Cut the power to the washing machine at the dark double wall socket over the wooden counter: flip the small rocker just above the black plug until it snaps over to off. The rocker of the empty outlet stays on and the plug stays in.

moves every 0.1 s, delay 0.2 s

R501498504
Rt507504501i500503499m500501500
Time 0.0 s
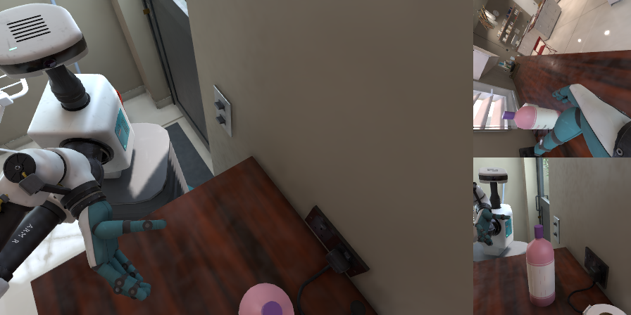C559 R464618271597512478475542413096t515488623i521606624m504606625r487607622l472604602e381624247

Rt537527501i501509496m500509499r500504499
Rt558557487i503525486m500522495r499513495l497504497
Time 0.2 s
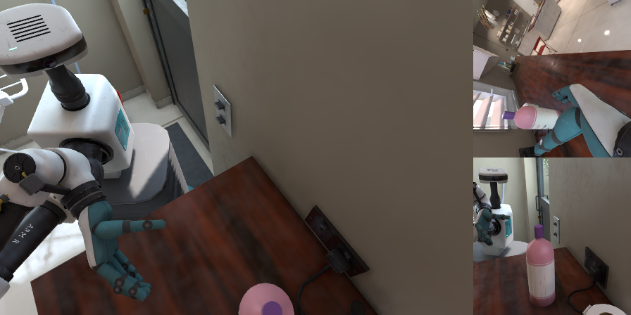C559 R464618271597512478475542413096t516489623i521606624m504606625r487607622l472604602e381625247

Rt550582467i505530479m500539482r497528485l494509493
Rt510587453i505528478m500535479r496531480l490516486
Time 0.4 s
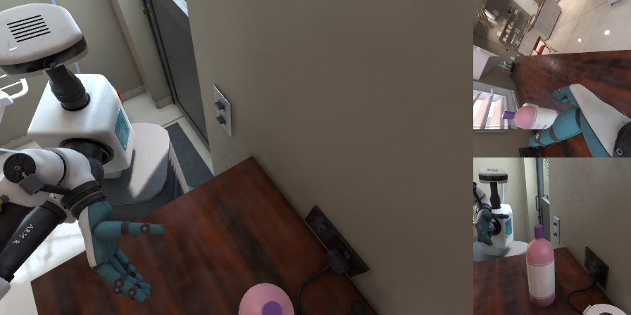C559 R464618271597512478475542413094t539502625i522611622m504612625r487609621l472604602e381625247

Rt485561464i503516485r496521484l491516485
Ri501505495l494508492
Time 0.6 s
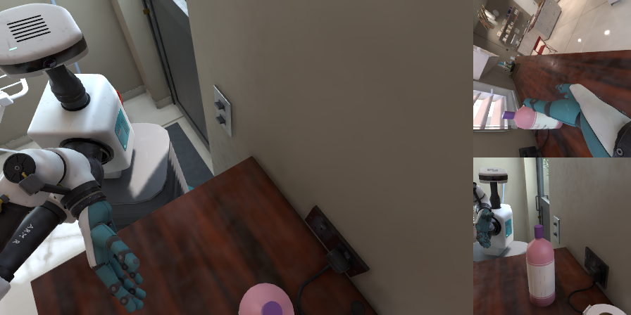C559 R464618271597512478475542413054t579571594i526635606m504644610r485634608l467611598e381625247

R502497504t489509495i498497503m501500500r499502498
Rt495494505i493473521m500478515r500489509l499499501
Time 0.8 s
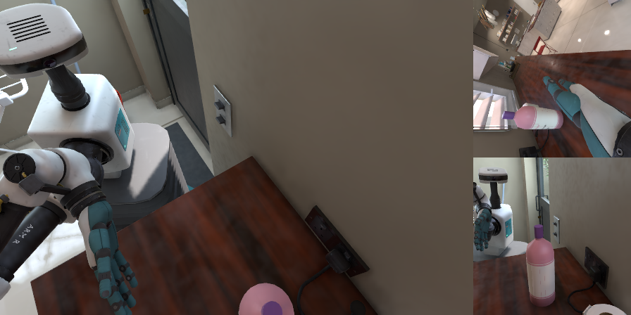C559 R464618271597512478475542413033t563599577i527642599m504651604r483642601l462619590e381625247

Rt492479512i491441528m500425517r503447521l502477512
Rt483465511i493421519m501400482r506409497l510438506
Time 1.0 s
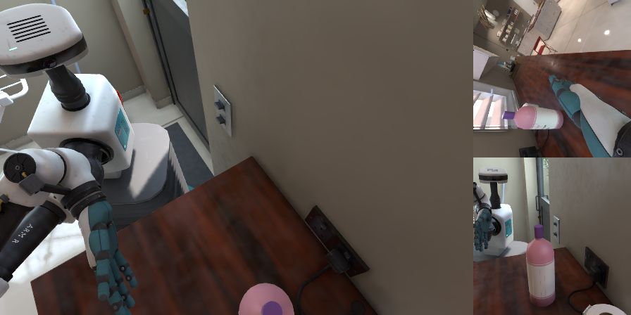C559 R464617271597512478475542413025t558600578i524634607m504646609r483640603l461618592e380623247

Rt471457501i497439506m502422455r507415458l515425477
Rt473464493m502467456r504454450l512449457
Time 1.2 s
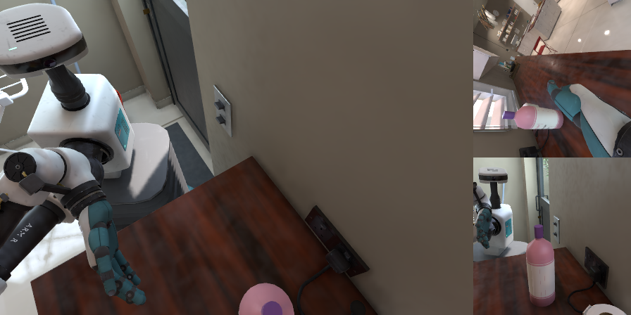C559 R464617271597512478475542413000t550582588i517586629m504576619r486586620l465590605e380623247

Rt482478494i500490498r502489469l508482466
Rt491490496m500499494
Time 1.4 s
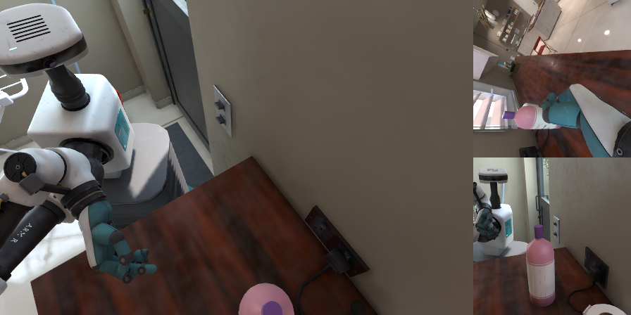C559 R464617271597512478475542413000t531555585i517556627m506544580r490541578l475540576e380623247

Ri500497499m500500498r500500495l501500495
R505499502500500502500t497498498i501494498l500501496
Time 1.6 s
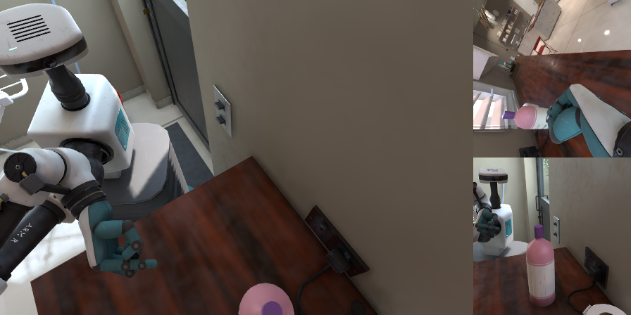C559 R464617271597512478475542413000t524546582i516554626m506543575r490540570l478538563e380623247

R512500501500499506500
R521501500499497510500
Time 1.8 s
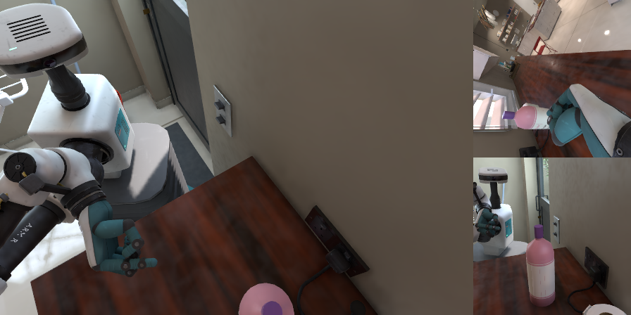C559 R464618271597513478475542413000t522545581i517551625m506544575r490540567l478538561e381624247

R527502500497496513500i500498500
R533503503496493514500
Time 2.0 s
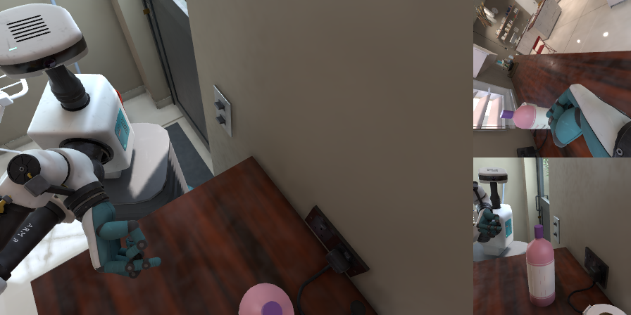C559 R467618270596519480474540412000t521545580i517548624m506544574r490540566l478539560e380620249

R537504505496490515500i499500500
R540505509495488514500i500501500
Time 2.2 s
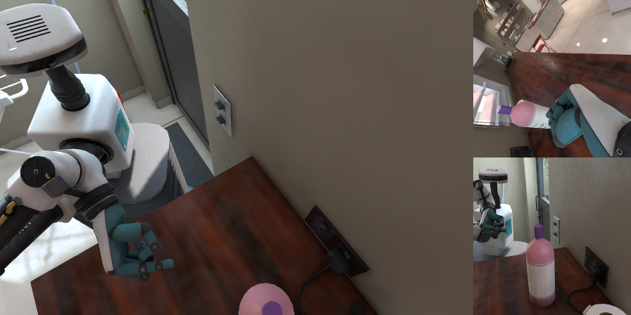C559 R473620270595527483473535410000t521545580i517547624m506544574r490540566l478539560e380612252

R542505512495486513500
R544506516495484512500
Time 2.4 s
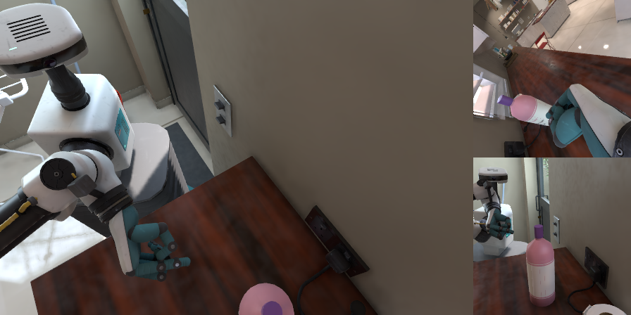C559 R481622271592537489477530407000t521544580i517547624m506544574r490540566l478539560e381605256

R546506518496482510500
R549507520497482508500i500502501
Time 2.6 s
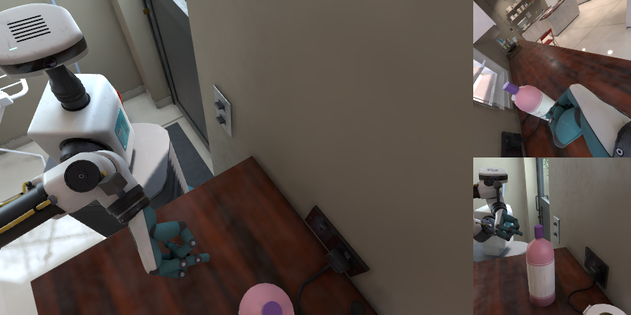C559 R490623274590544497485525404000t521544580i518546624m506544574r490540566l478539560e384596261

R552508520498482506500
R554510520500482504500
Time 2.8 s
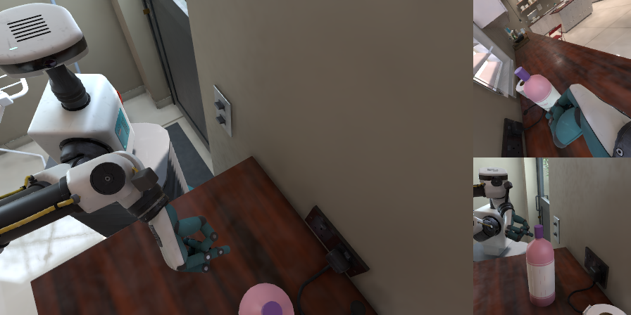C559 R499625277587549507495523403000t521544580i518546624m506544574r490540566l478539560e390589265

R555510518502483502500
R556511512504486500500
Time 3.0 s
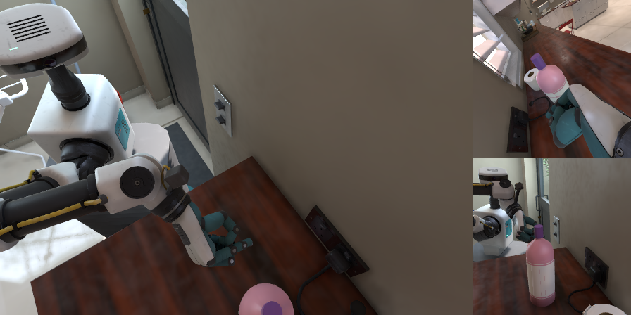C559 R510628281583553517506522403000t521544580i518548624m506544574r490540566l478539560e397584270

R557512506505489498500
R556514498507492497500
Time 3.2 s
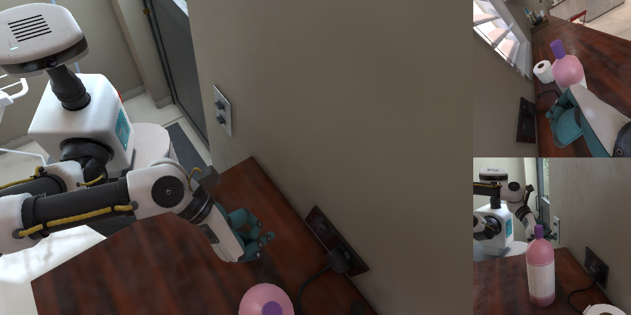C559 R518629284581553524513523404000t521544580i518548625m506544574r490540566l478539560e401583271

R554516491508495496500
R547517484507498495500
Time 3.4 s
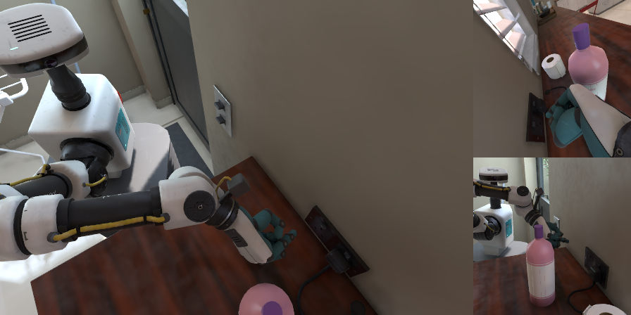C559 R532633284580550533521528406000t521544580i518548625m506544574r490540566l478539560e416581273

R538516481506500495500
R527513482505501496500
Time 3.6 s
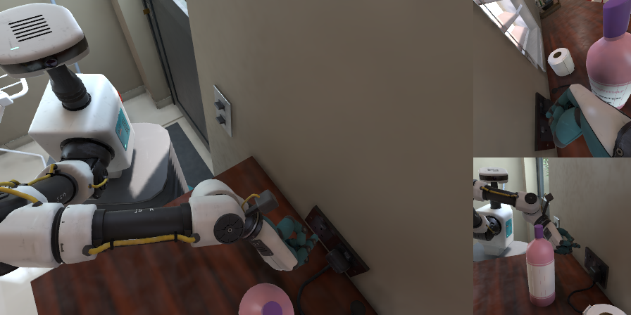C559 R542637281580547537524532408000t521544580i518548625m506544574r490540566l478539560e424584273

R518509485504502497500
R509505491503502498500
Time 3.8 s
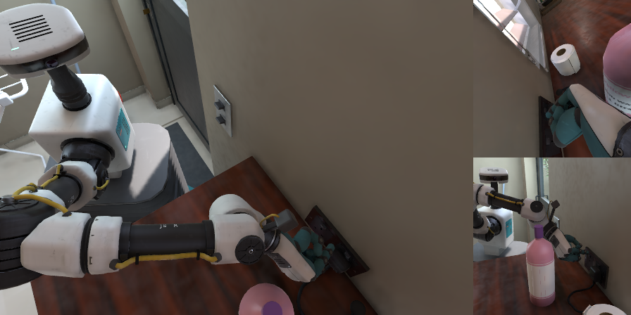C559 R549640277582543538524535409000t521544580i518548625m506544574r490540566l478539560e429587272

R503501496
R500499500
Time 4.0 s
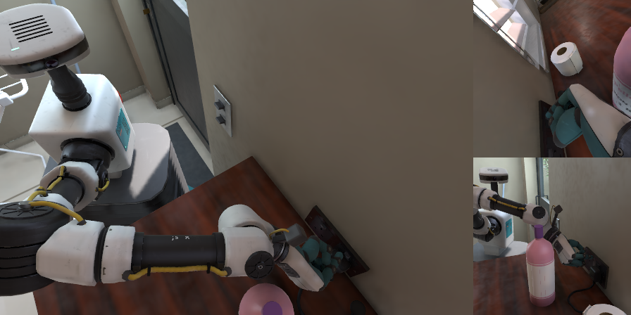C559 R551641275583541538524536410000t521544580i518548625m506544574r490540566l478539560e432588271

hold
hold
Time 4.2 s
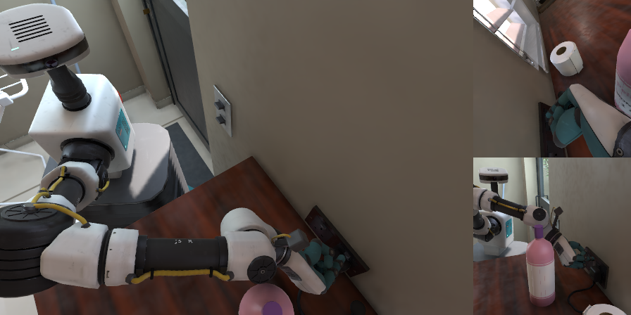C559 R552642275583541538523537410000t521544580i518548625m506544574r490540566l478539560e432588271

hold
hold
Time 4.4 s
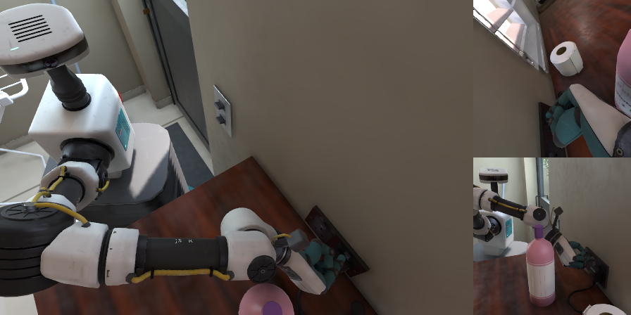C559 R552642275583541538523537410000t521544580i518548625m506544574r490540566l478539560e432588271

R498497502
R497496502
hold
R498497502
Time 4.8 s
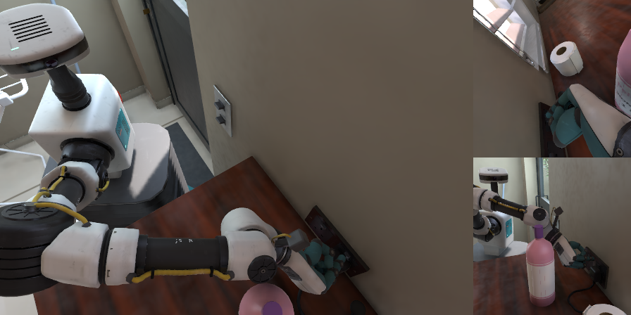C559 R552641275583541538523537410000t521544580i518548625m506544574r490540566l478539560e432588271

hold
hold
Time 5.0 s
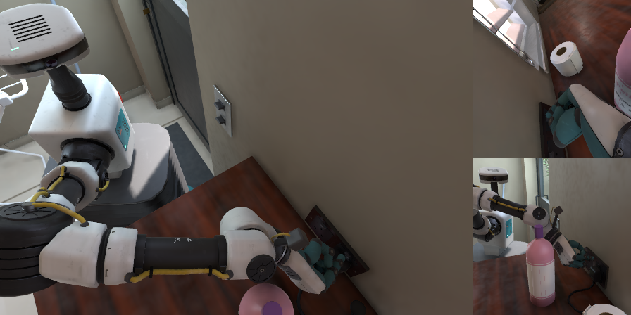C559 R551641275583541538523537410000t521544580i518548625m506544574r490540566l478539560e432588271

R501508501
R502516501
R504519503
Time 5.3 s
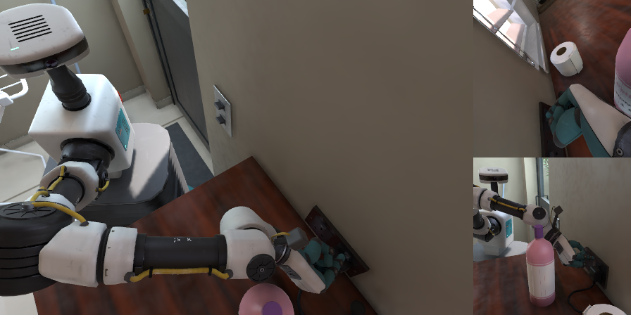C559 R551641275583541538523537410000t521544580i518548625m506544574r490540566l478539560e432588271

R506515505
R506510506
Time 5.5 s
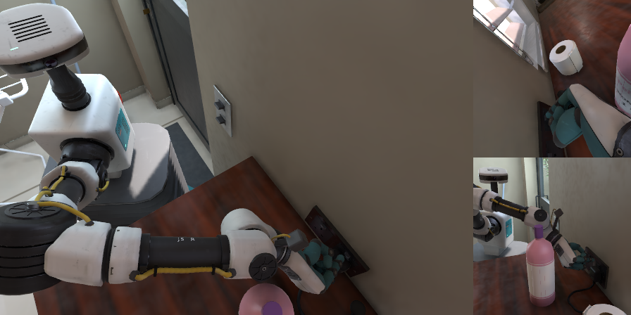C559 R552644275583541538523537410000t521544580i518548625m506544574r490540566l478539560e433588272

R506505506
R505501506
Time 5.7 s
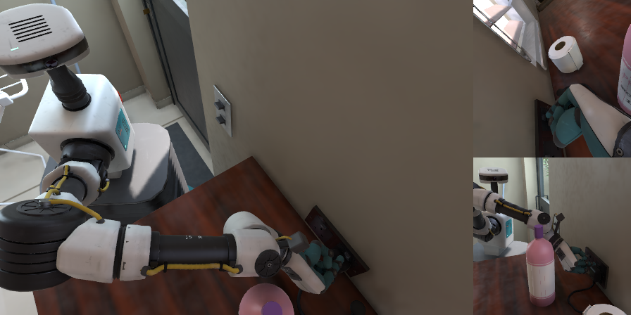C559 R554649276583541538523537410000t521544580i518548625m506544574r490540566l478539560e437588274

R506498506
R505497506
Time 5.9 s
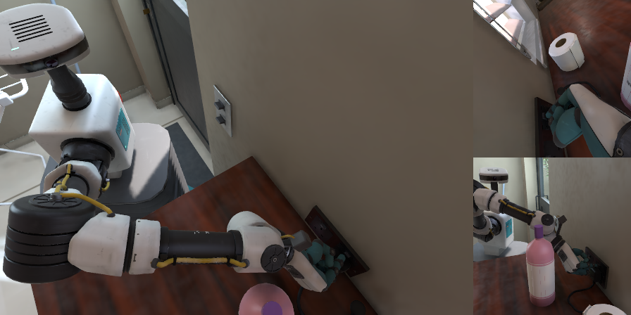C559 R555650277583541538523537410000t521544580i518548625m506544574r490540566l478539560e439588276

R507496506
R508494507
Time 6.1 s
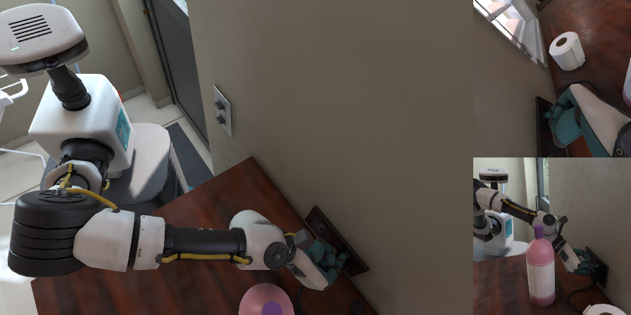C559 R555650277583541538523537410000t521544580i517548625m506544574r490540566l478539560e440588277

R509493507i500499500
R509491507
